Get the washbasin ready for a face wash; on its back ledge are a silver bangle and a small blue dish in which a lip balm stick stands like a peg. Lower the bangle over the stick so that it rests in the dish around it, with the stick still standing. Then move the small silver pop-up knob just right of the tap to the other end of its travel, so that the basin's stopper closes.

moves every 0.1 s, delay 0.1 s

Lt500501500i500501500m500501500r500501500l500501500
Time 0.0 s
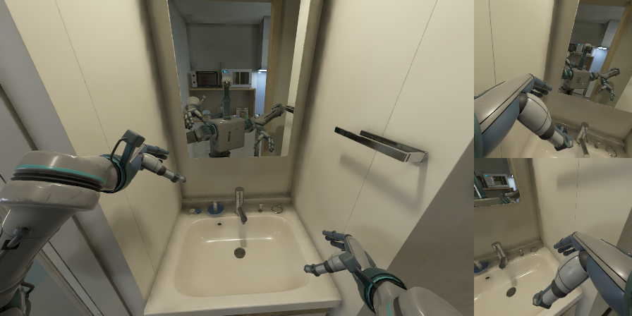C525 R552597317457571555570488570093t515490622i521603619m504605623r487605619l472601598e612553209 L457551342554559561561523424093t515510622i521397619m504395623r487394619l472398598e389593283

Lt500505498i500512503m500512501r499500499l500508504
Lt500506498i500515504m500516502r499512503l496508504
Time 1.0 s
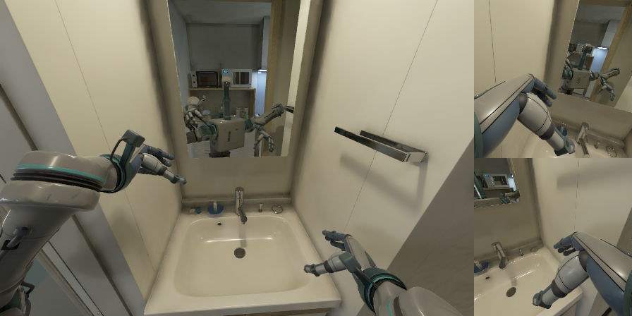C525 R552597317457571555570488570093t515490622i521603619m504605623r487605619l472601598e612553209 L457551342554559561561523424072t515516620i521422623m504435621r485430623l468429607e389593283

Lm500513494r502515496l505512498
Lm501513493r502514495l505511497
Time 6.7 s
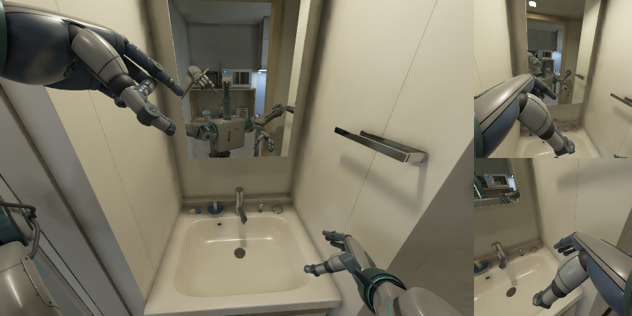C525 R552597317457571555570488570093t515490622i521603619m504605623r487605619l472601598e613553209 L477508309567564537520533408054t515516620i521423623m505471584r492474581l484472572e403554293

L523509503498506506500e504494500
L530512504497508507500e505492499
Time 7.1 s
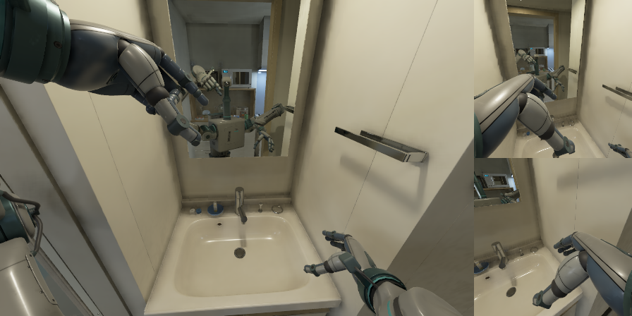C525 R552597317457571555570488570093t515490622i521603619m504605623r487605619l472601598e613553209 L487512310564571529509531405054t515516620i521423623m505471584r492474581l484472572e405552293

L544521506497513509500e510489502
L547525508498514509500e511488502
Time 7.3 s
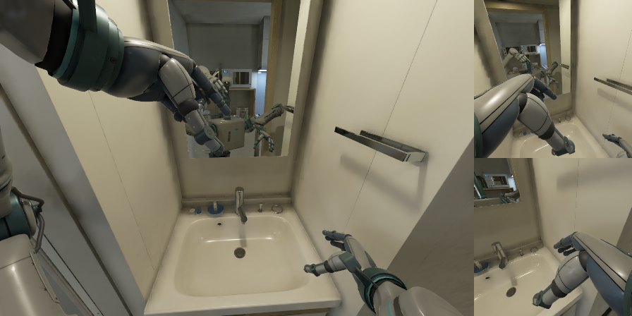C525 R552597317457571555570488570093t515490622i521603619m504605623r487605619l472601598e612553209 L495516311562576522498529404054t515516620i521423623m505471584r492474581l484472572e406549294

L548528508498515509500e511488502
L549531509499516508500e513487501
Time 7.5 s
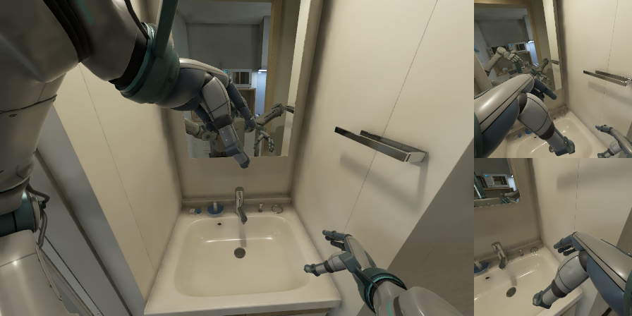C525 R552597317457571555570488570093t515490622i521603619m504605623r487605619l472601598e612553209 L505521312558580514486527405054t515516620i521423623m505471584r492474581l484472572e409547294

L550533511500517508500e514487501
L548536514501517507500e515487501
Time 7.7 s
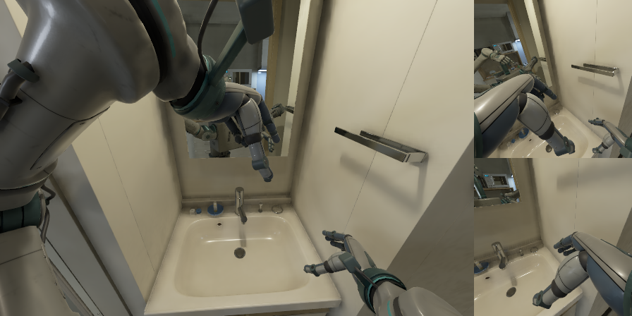C525 R552597317457571555570488570093t515490622i521603619m504605623r487605619l472601598e612553209 L516528314553584507473524407054t515516620i521423623m505471584r492474581l484472572e412544294

L545538517502516505500e515488501
L542540519504516504500e516488500
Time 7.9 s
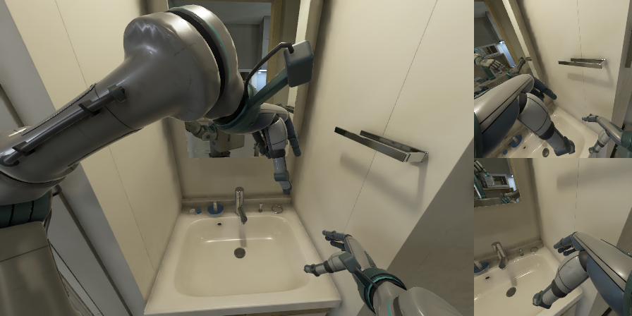C525 R552597317457571555570488570093t515490622i521603619m504605623r487605619l472601598e612553209 L527536317548588501460523411054t515516620i521423623m505471584r492474581l484472572e416540295

L538541522506515503500e516488499
L532541525508514502500e516488499
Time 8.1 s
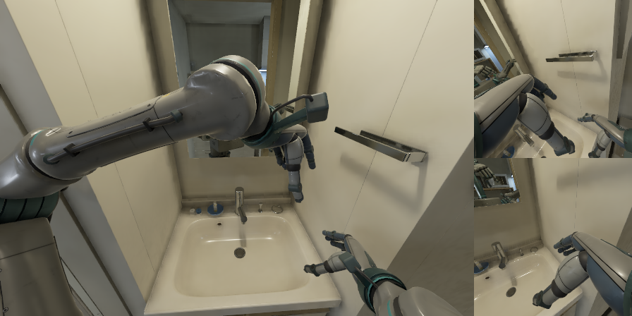C525 R552597317457571555570488570093t515490622i521603619m504605623r487605619l472601598e612553209 L536544320545589498449523417054t515516620i521423623m505471584r492474581l484472572e419537295

L526541528510513501500e516488499
L520540531511512500500e516489498
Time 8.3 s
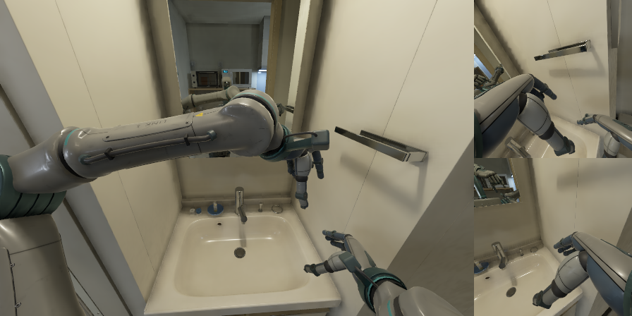C525 R552597317457571555570488570093t515490622i521603619m504605623r487605619l472601598e612553209 L543553326542591498440527425054t515516620i521423623m505471584r492474581l484472572e423535294

L514538533513510500500e516490497
L508535535514509500500e516490496
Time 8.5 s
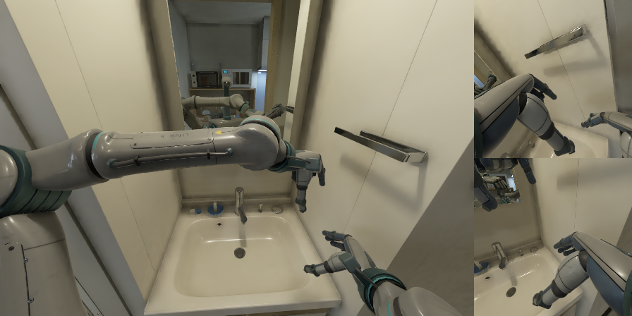C525 R552597317457571555570488570093t515490622i521603619m504605623r487605619l472601598e612553209 L548562332542591501433532433054t515516620i521423623m505471584r492474581l484472572e427532294

L502532535516508500500e516490495
L496527535517506499500e515490494
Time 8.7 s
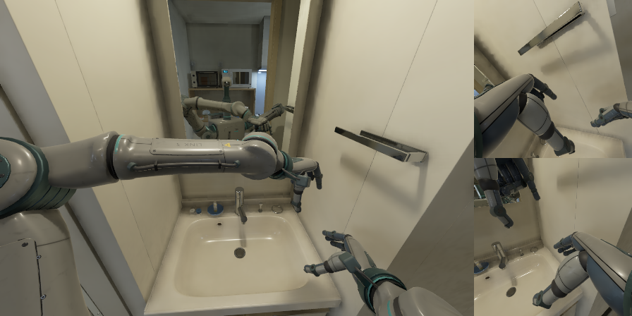C525 R552597317457571555570488570093t515490622i521603619m504605623r487605619l472601598e612553209 L550570340542591508428538442054t515516620i521423623m505471584r492474581l484472572e431530294

L491523533517505500500e514491494
L488519531516504500500
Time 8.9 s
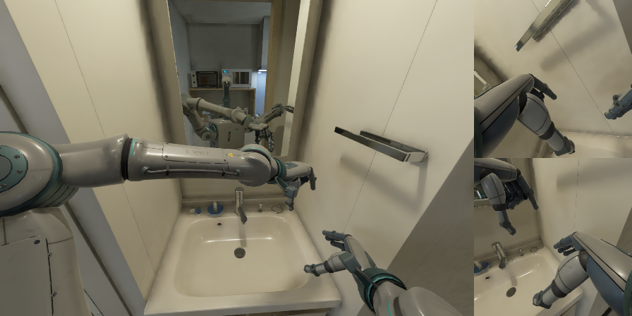C525 R552597317457571555570488570093t515490622i521603619m504605623r487605619l472601598e612553209 L550576348542589517426545450054t515516620i521423623m505471584r492474581l484472572e434528293

L486515530516503500500e514492494
L485511527516503501500e513493494
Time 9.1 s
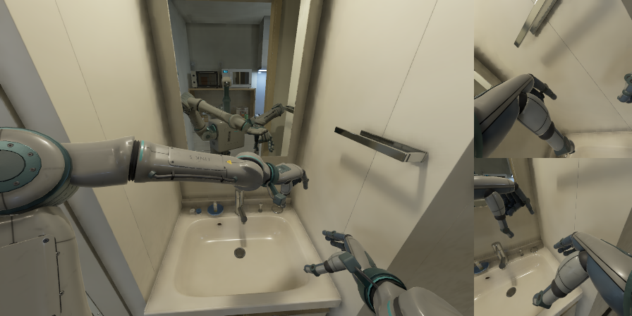C525 R552597317457571555570488570093t515490622i521603619m504605623r487605619l472601598e613553209 L547580355543586527424550459054t515516620i521423623m505471584r492474581l484472572e437527292

L485508524515502501500e512494494
L485505520513501501500e511495495
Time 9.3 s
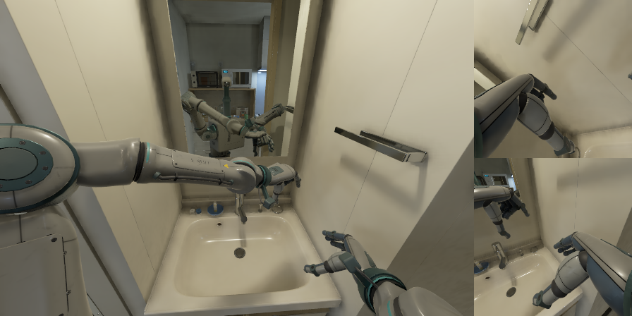C525 R552597317457571555570488570093t515490622i521603619m504605623r487605619l472601598e612553209 L544583362543583536423554467054t515516620i521423623m505471584r492474581l484472572e439526291

L486503517511500501500e509495496
L488502514509501501500e508496496
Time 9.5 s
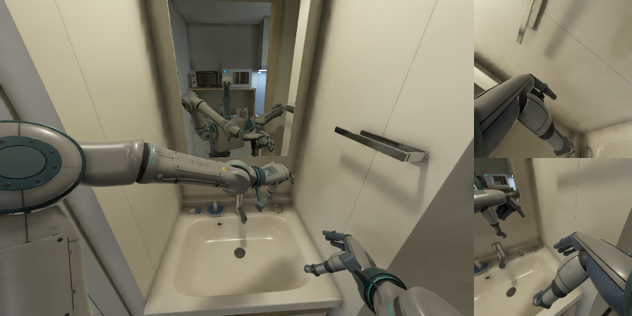C525 R552597317457571555570488570093t515490622i521603619m504605623r487605619l472601598e612553209 L541584366543579543422557473054t515516620i521423623m505471584r492474581l484472572e441525290

L491502510507501501500e506498497
L494501506505500501500e503498498
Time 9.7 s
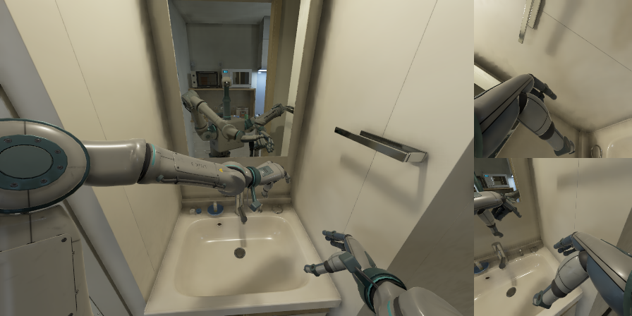C525 R552597317457571555570488570093t515490622i521603619m504605623r487605619l472601598e612553209 L538584370543576549422558478054t515516620i521423623m505471584r492474581l484472572e443524289

L497500503e502498499
L499500501e501499499
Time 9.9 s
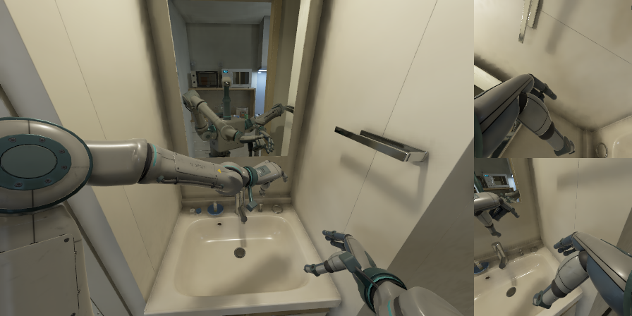C525 R552597317457571555570488570093t515490622i521603619m504605623r487605619l472601598e612553209 L536584371542574552421558481054t515516620i521423623m505471584r492474581l484472572e443524289

Le501500500
hold
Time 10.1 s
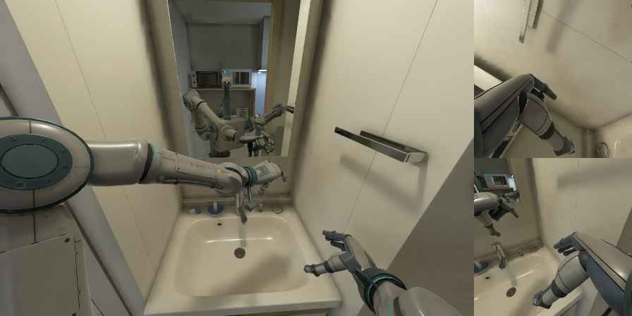C525 R552597317457571555570488570093t515490622i521603619m504605623r487605619l472601598e613553209 L536584372542574552421558481054t515516620i521423623m505471584r492474581l484472572e443524289

hold
L502511506499497498500
L505523513498493497500
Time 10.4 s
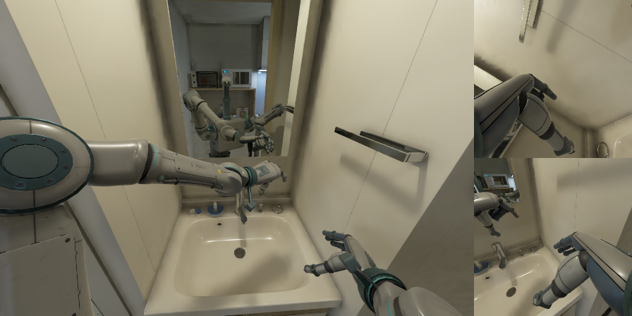C525 R552597317457571555570488570093t515490622i521603619m504605623r487605619l472601598e612553209 L536584372542574552421558481054t515516620i521423623m505471584r492474581l484472572e444524289

L508532519498490496500
L509536521497488495500
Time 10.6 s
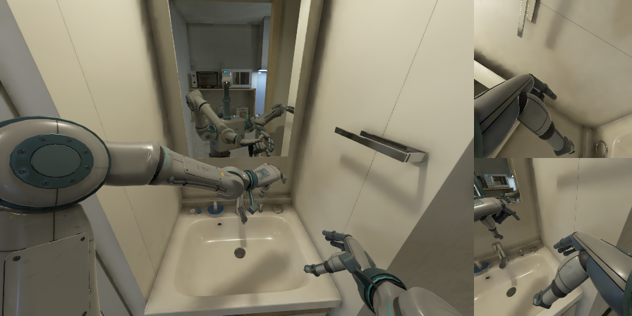C525 R553597317457571555570488570093t515490622i521603619m504605623r487605619l472601598e613553209 L537589375542574553424560476054t515516620i521423623m505471584r492474581l484472572e450523291

L509540523497487494500
L509542524497487494500
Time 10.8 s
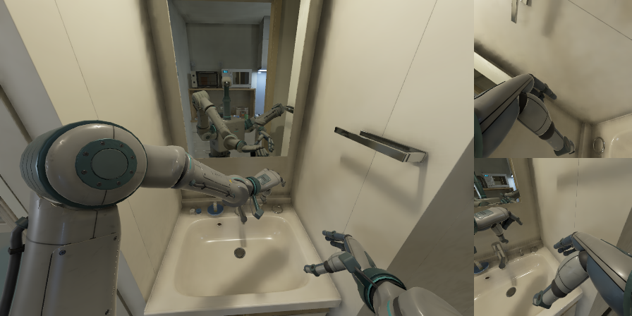C525 R552597317457571555570488570093t515490622i521603619m504605623r487605619l472601598e612553209 L539597379539574554428562468054t515516620i521423623m505471584r492474581l484472572e460525293

L509543524497487494500
L510543524496486494500
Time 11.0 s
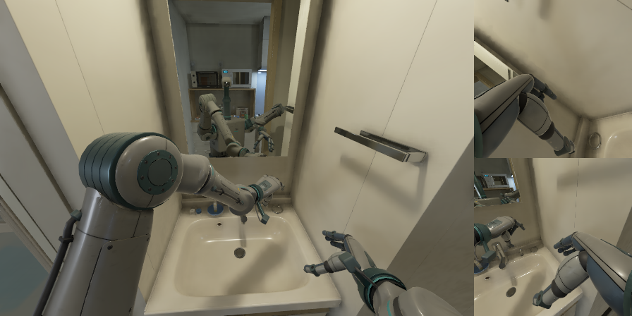C525 R552597317457571555570488570093t515490622i521603619m504605623r487605619l472601598e612553209 L541606385538574556435564460054t515516620i521423623m505471584r492474581l484472572e470529298

L510543524496486494500
L510543524497486494500
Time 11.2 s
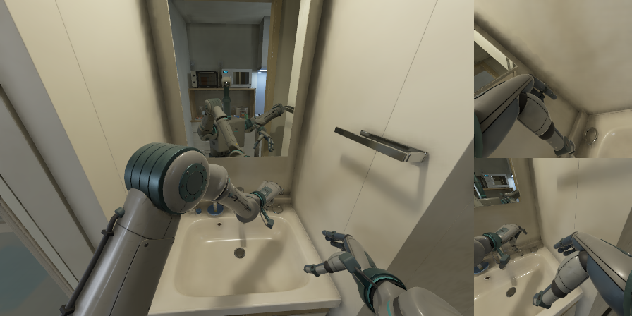C525 R552597317457571555570488570093t515490622i521603619m504605623r487605619l472601598e612553209 L543615390535574557442565451054t515516620i521423623m505471584r492474581l484472572e478535302

L510543524497486494500
L510543524496486495500
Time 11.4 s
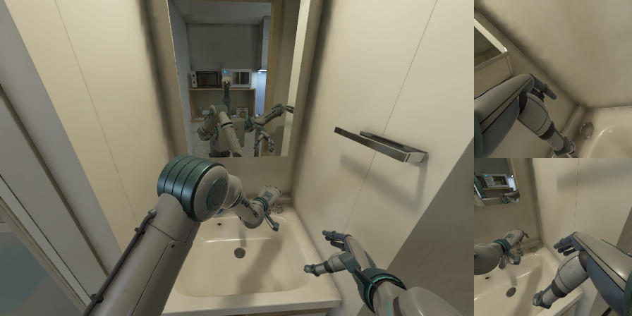C525 R552597317457571555570488570093t515490622i521603619m504605623r487605619l472601598e612553209 L545625395532574559450566444054t515516620i521423623m505471584r492474581l484472572e485543306

L510543524496487494500
L510542524497487494500
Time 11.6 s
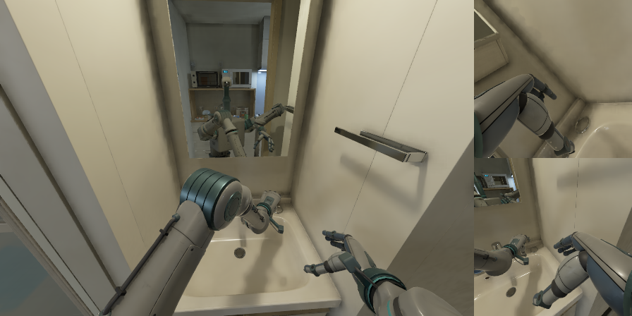C525 R552597317457571555570488570093t515490622i521603619m504605623r487605619l472601598e612553209 L547634401529575560459566437054t515516620i521423623m505471584r492474581l484472572e490552309

L509538522498492497500
L508534519499496499500
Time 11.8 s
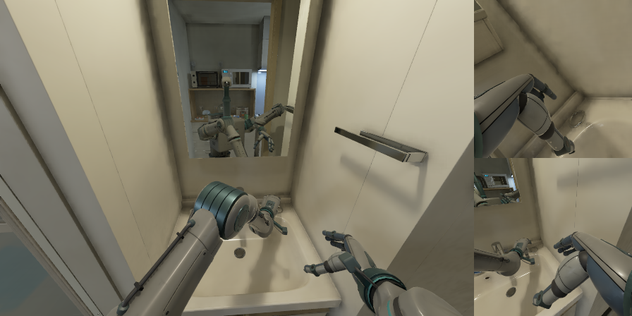C525 R552597317457571555570488570093t515490622i521603619m504605623r487605619l472601598e612553209 L549643406527575560468566432054t515516620i521423623m505471584r492474581l484472572e494562312

L505526515
L504520512
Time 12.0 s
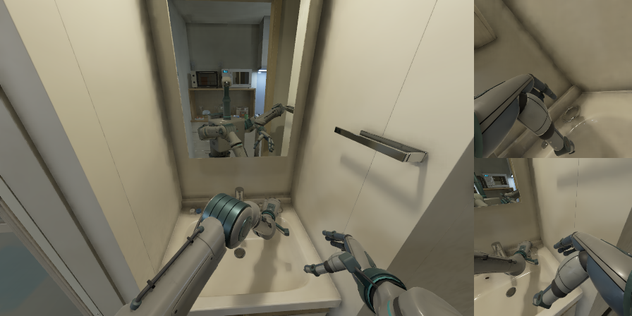C525 R552597317457571555570488570093t515490622i521603619m504605623r487605619l472601598e612553209 L550651410526576560471565430054t515516620i521423623m505471584r492474581l484472572e495571315

L502511507
hold
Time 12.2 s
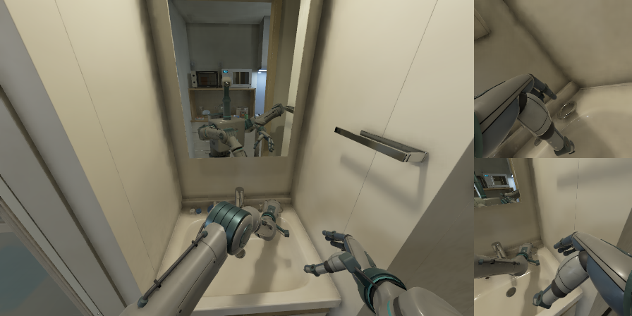C525 R552597317457571555570488570093t515490622i521603619m504605623r487605619l472601598e612553209 L551656413525576560471565430054t515516620i521423623m505471584r492474581l484472572e496577316

hold
hold
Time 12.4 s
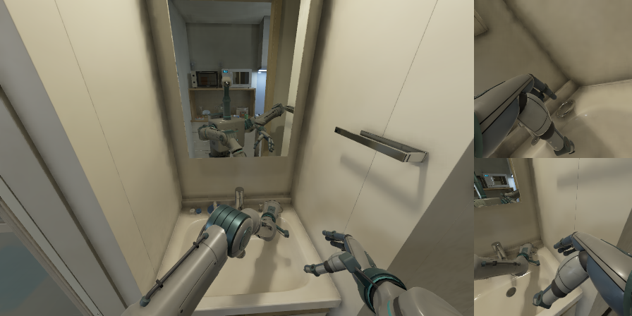C525 R552597317457571555570488570093t515490622i521603619m504605623r487605619l472601598e612553209 L551657413525576560471566430054t515516620i521423623m505471584r492474581l484472572e496579316

L500505503
L501510506
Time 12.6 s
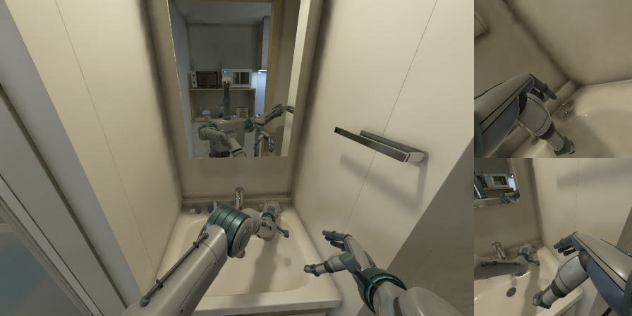C525 R552597317457571555570488570093t515490622i521603619m504605623r487605619l472601598e612553209 L551657414525575561471566430054t515516620i521423623m505471584r492474581l484472572e496579316

L501513507
L501514506
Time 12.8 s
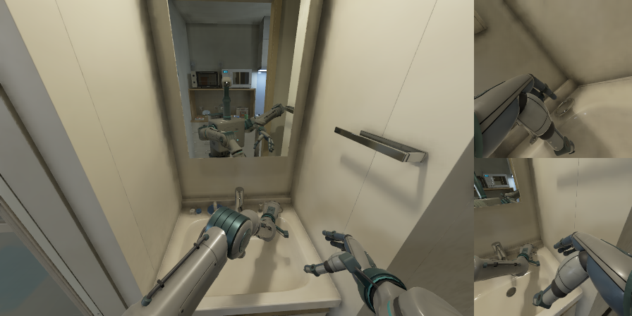C525 R552597317457571555570488570093t515490622i521603619m504605623r487605619l472601598e612553209 L551659415525575560471566430054t515516620i521423623m505471584r492474581l484472572e495582317

L501515504
L501515502
